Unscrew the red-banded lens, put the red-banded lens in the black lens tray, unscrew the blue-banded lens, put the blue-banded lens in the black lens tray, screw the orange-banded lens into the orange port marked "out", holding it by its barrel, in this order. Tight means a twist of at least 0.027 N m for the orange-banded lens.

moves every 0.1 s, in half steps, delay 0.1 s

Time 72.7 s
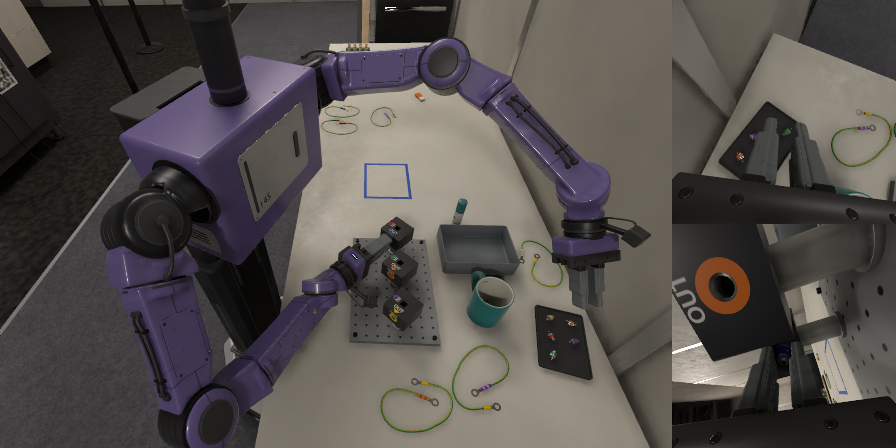C547 R527667392574500567491599510017e444642287 L613648334510576436401500484017e551574423

hold
R500500500500500500491
hold
hold
hold
R500500500480500482500
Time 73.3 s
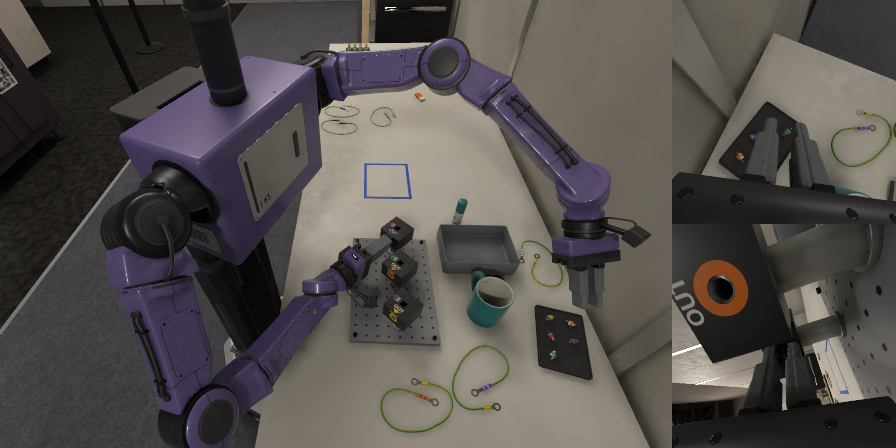C547 R527667392575500567491599511011e444642287 L613648334510576436401500484017e551574423

R498500500448500454500
R498500500417500427500
R498500500402500413500
R498500500400500408500
R498500500398500408500
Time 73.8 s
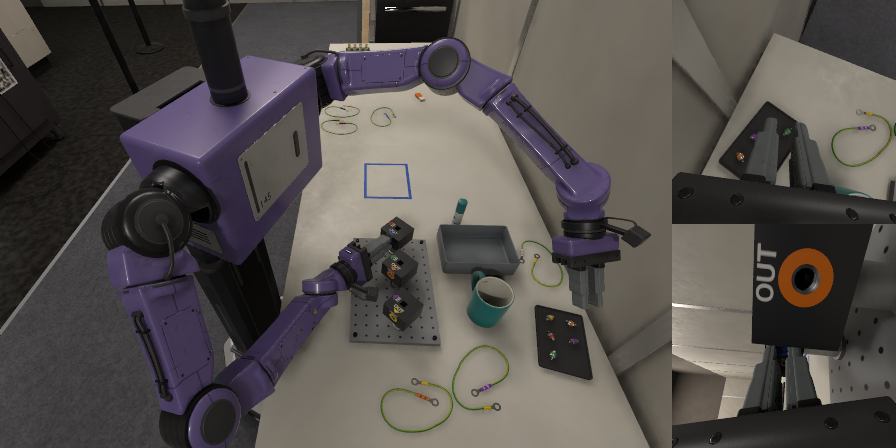C547 R527667392575500567526592471011e446641286 L613648334510576436401500484017e551574423

R498500500398500408500
R498500500398500408500
R496500499398500408500
R496500499398500408500
R497500497395500409500
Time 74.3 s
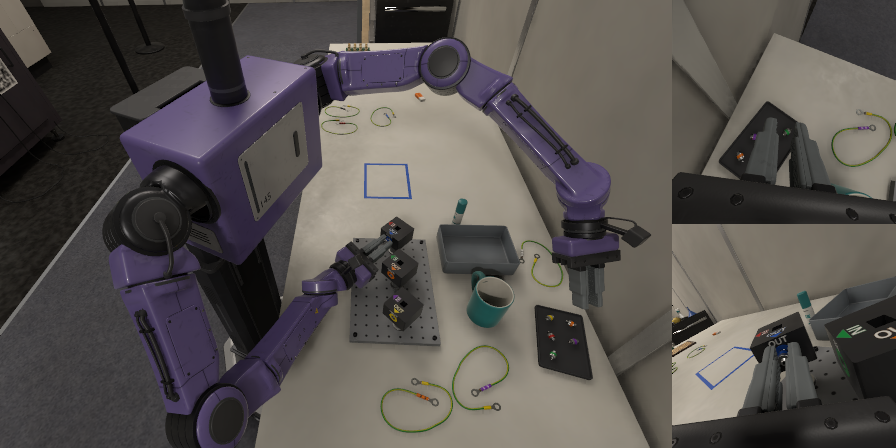C547 R527667392575500566566513426011e449638285 L613648334510576436401500484017e551574423

R497500497395500409500
R497500497395500409500
R497500497398500408500
R497500497398498408500
R497500497398498408500
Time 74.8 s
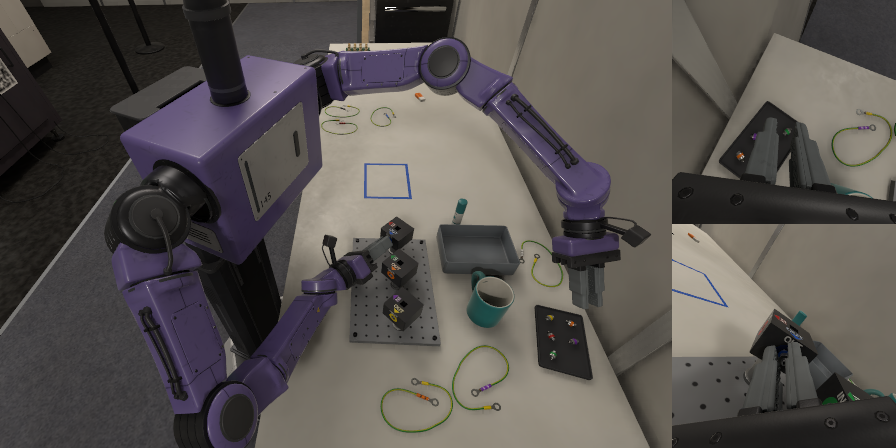C547 R527667392575500566540420455011e454635284 L613648334510576436401500484017e551574423

R497500497397500410500
R497500497398500408500
R497500497416500425500
R497500497448500454500
hold
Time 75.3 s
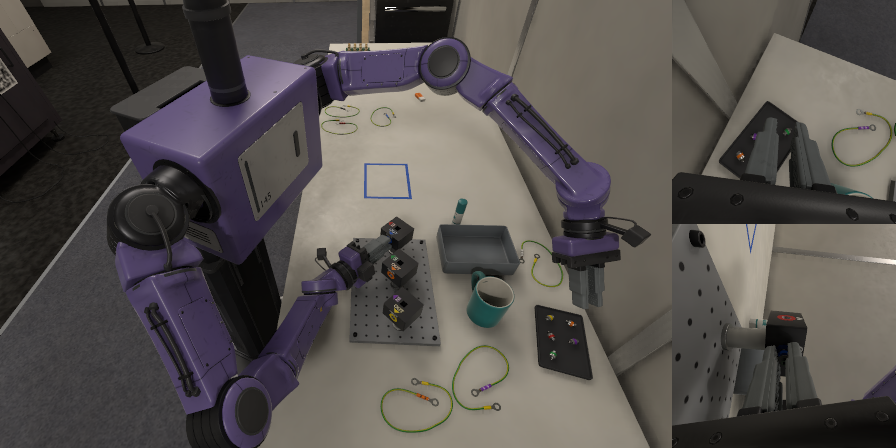C547 R527667392575499567476407526011e459631284 L613648334510576436401500484017e551574423

hold
hold
hold
R497500497500500502506
hold
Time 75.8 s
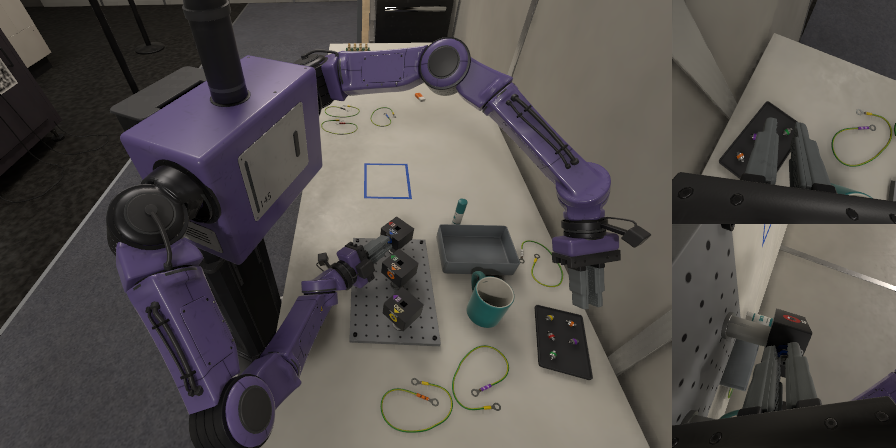C547 R527667392575500566468412535011e460631284 L613648334510576436401500484017e551574423

hold
R500498500502500500500
R501498502521500516500
R501500502552500546500
R500500500583500573500
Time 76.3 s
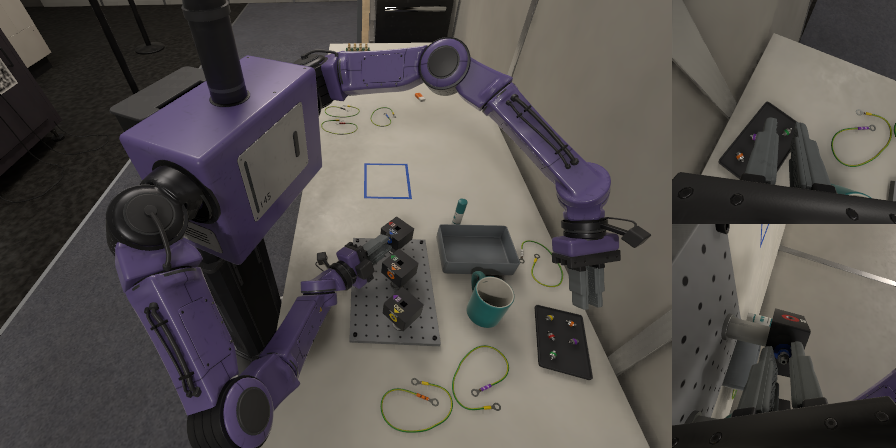C547 R526667392575500566473408530017e460631284 L613648334510576436401500484017e551574423

R500500500598500587500
R500500500603500590500
R500500500603500590500
R500500500602500592500
R500500500602500592500
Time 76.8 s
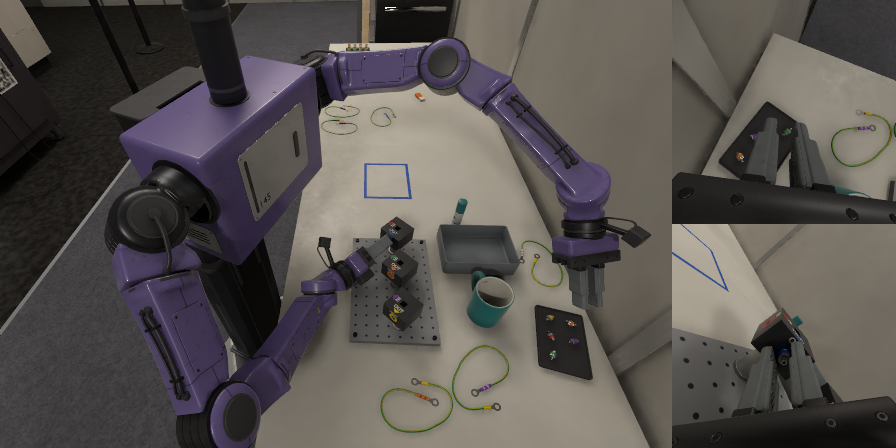C547 R526667392575500566536416460017e455634284 L613648334510576436401500484017e551574423

R500498502604500593500
R500500500603500590500
R500500500603500590500
R500500500603500590500
R500500500602500592500
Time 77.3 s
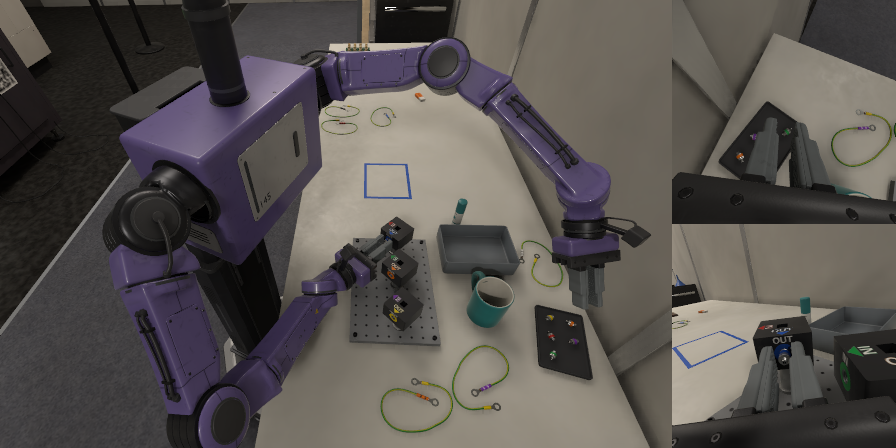C547 R526667392574500567567504426017e450638285 L613648334510576436401500484017e551574423

R500500500604500593500
R500500500602500592500
R500500502602500592500
R500500500602500592500
R500500500602502592500
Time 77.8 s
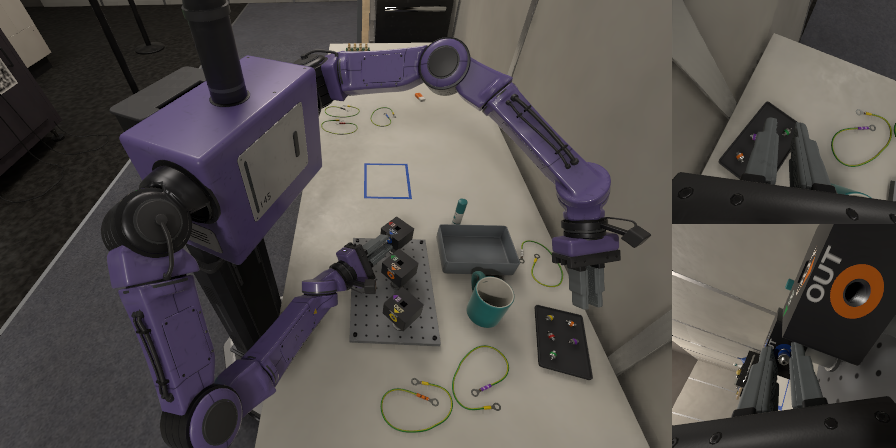C547 R527667392574500567531589466017e446640286 L613648334510576436401500484017e551574423

R500500500584502575500
R500500502552500546500
hold
hold
hold
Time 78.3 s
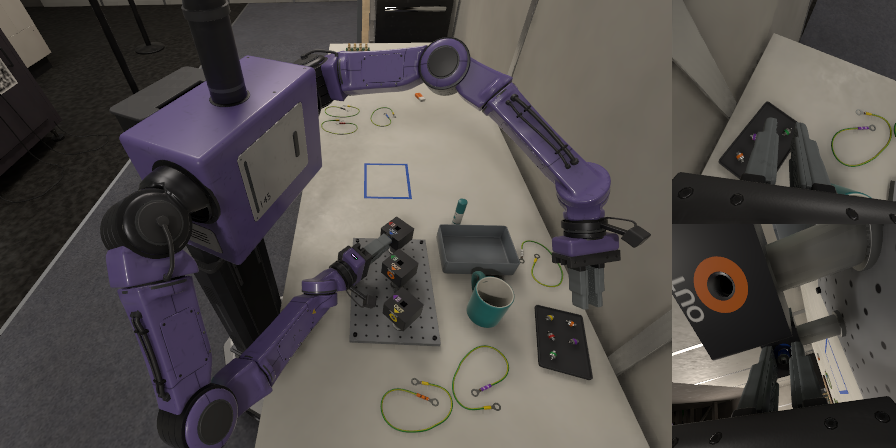C547 R527667392575500567491599511017e444642287 L613648334510576436401500484017e551574423

hold
R500500500500500500491
hold
hold
R500500500
R500500500480500482500
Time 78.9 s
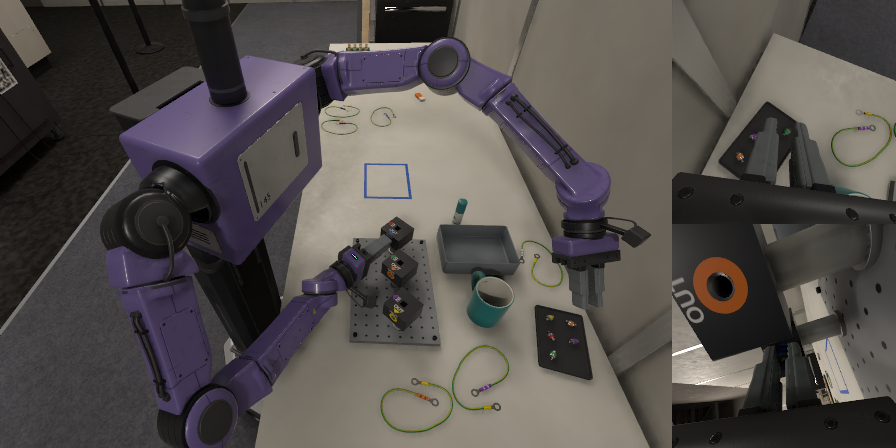C547 R527667392575500567491599511011e444642287 L613648334510576436401500484017e551574423

R500500500448500454500
R498500500417500427500
R499500498402500413500
R499500498400500408500
R499500498398500408500
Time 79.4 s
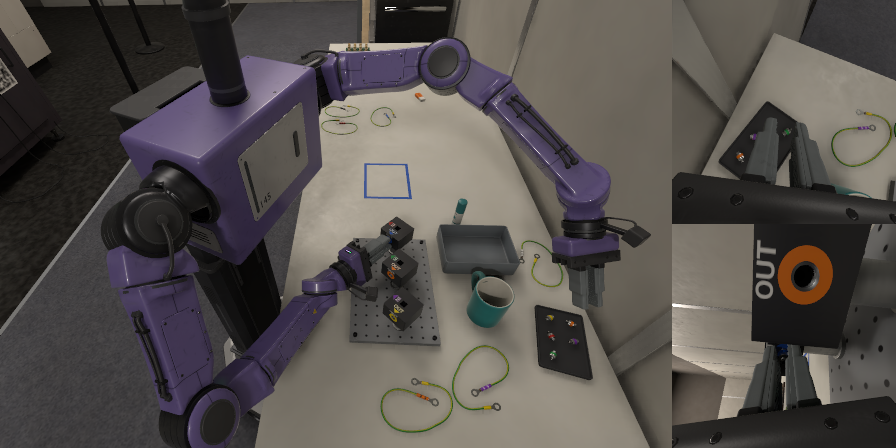C547 R527667392575500566525592471011e445641286 L613648334510576436401500484017e551574423

R499498498398500408500
R499498498398500408500
R497498497398500408500
R497498497398500408500
R496498499398500408500
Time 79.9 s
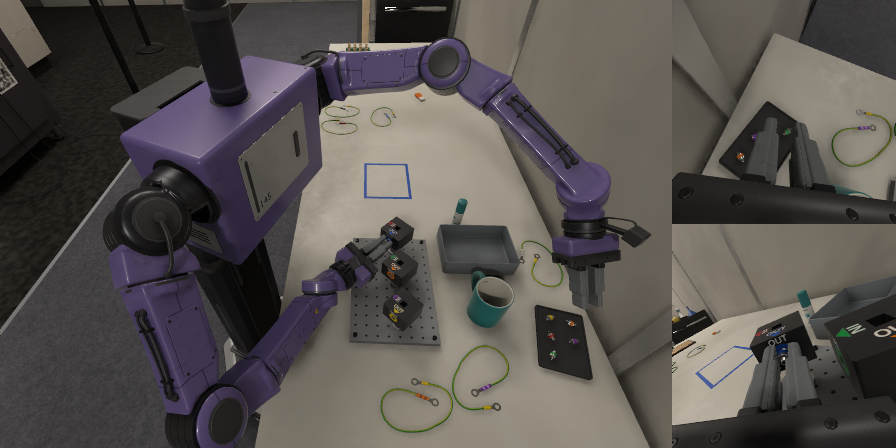C547 R527667392575500566566513426011e449638285 L613648334510576436401500484017e551574423

R496498499396500407500
R496498499398500408500
R496498499398498408500
R496498499398498408500
R496498499396500407500
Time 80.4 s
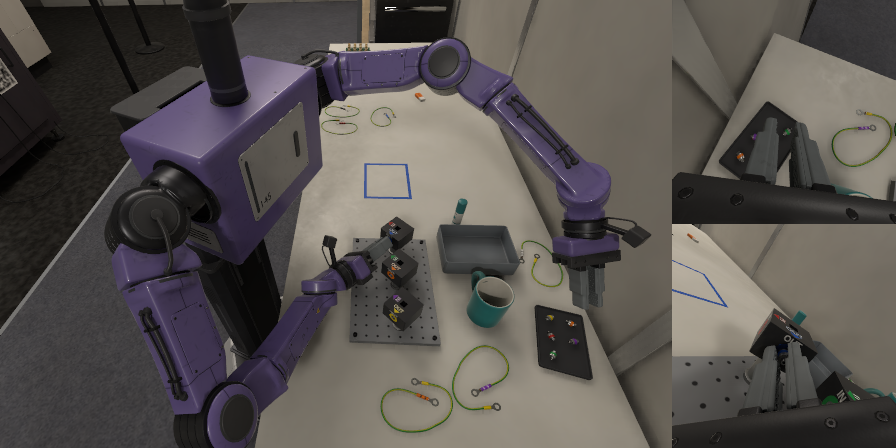C547 R527667392575500566540421454011e454635284 L613648334510576436401500484017e551574423

R496498499398500408500
R496500499397500410500
R496500499415500427500
R498500501447500456500
hold
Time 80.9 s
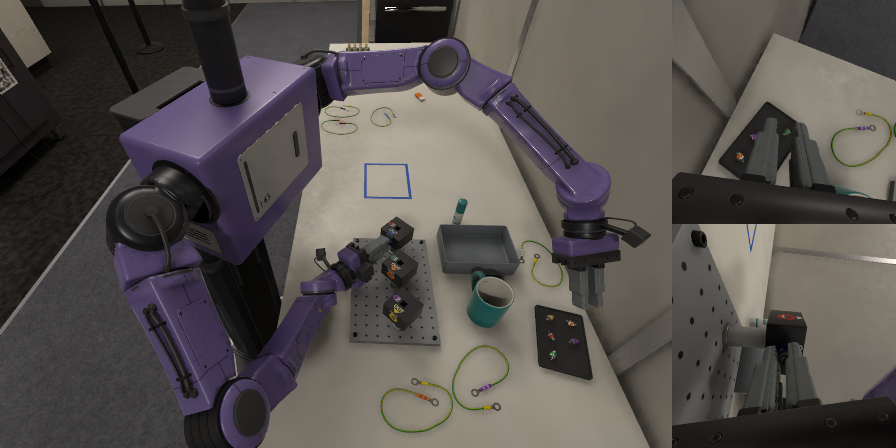C547 R526667392575500566476407526011e459631284 L613648334510576436401500484017e551574423

hold
hold
hold
R497500497
R490498489
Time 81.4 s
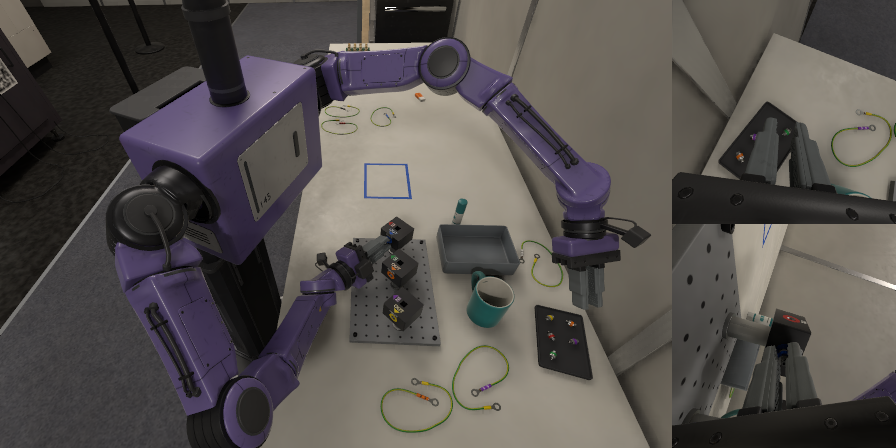C547 R526667392575500566469412535011e460631284 L613648334510576436401500484017e551574423

R467496467
R443490440
R425478415
R421462397
R430450387502498499500
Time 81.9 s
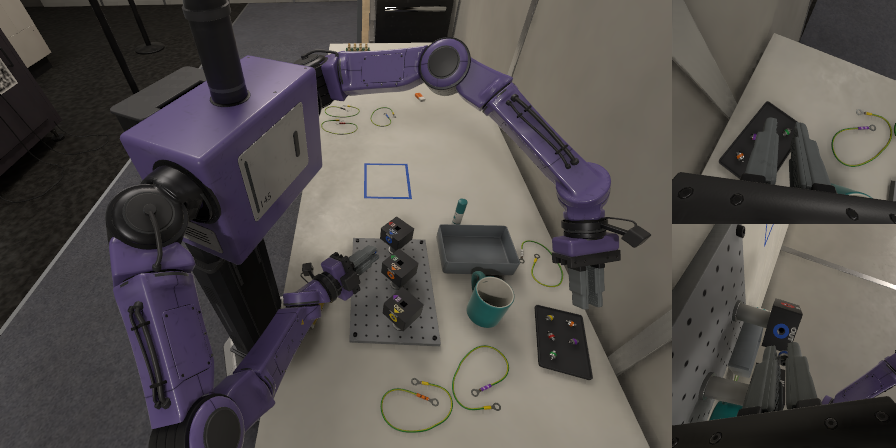C547 R516665381575501566470412536011e452626277 L613648334510576436401500484017e551574423

R441444382
R450450382502496499500
R452460382502496500500
R455470385
R458474390
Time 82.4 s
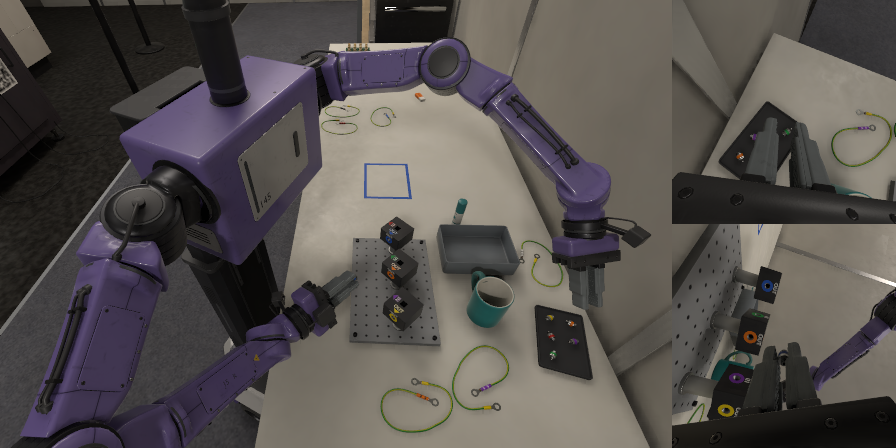C547 R503655355574501567469411535011e427604264 L613648334510576436401500484017e551574423

R464474400502498499500
R466470407
R469460412500500498500e362490558
R470454414500502500500
R475456430498504500500
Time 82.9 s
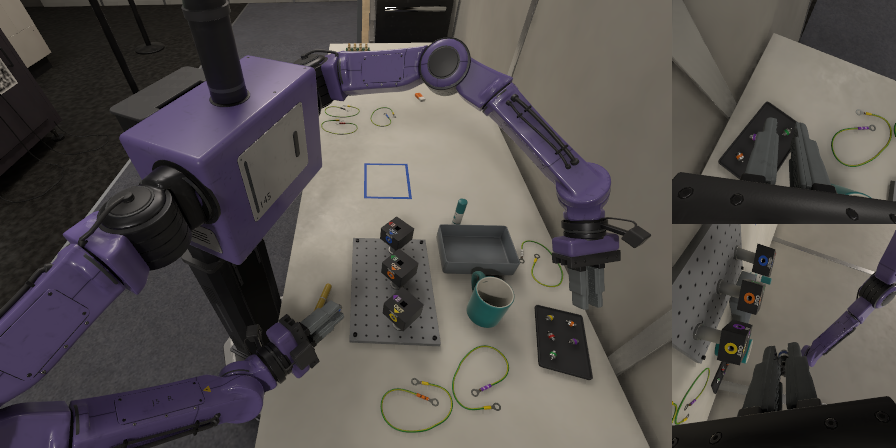C547 R496648333574500568468411534011e397596270 L613648334510576436401500484017e551574423

R482466448
R491478471
R497490487
hold
hold
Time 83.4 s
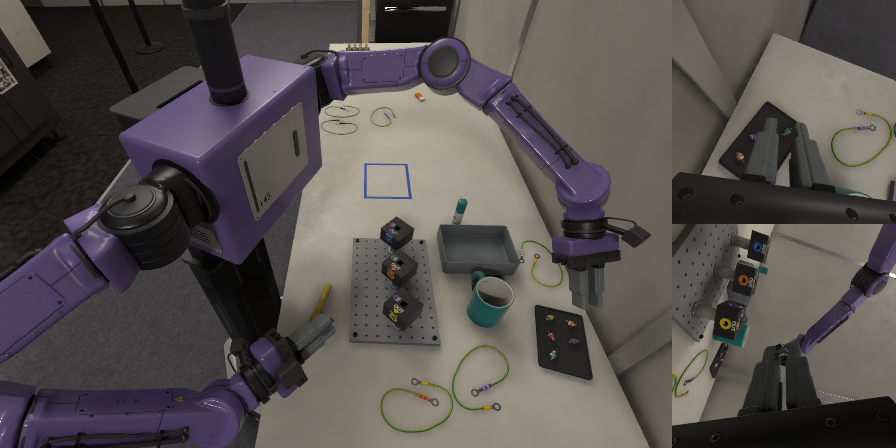C547 R492642325575500567469412535011e383594279 L613648334510576436401500484017e551574423

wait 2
B500500506
B501500516
B502500529
L503500505 B503500541
R503500503 B503500551
